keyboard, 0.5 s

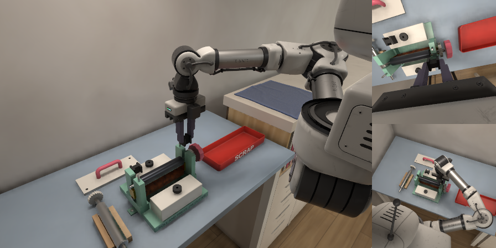R 0 374 576, 0 100 0, 76 0 65, 28. Base. Camera 555, 0 50 87, 100 0 0

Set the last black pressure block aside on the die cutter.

> d14 f31 s68 x28
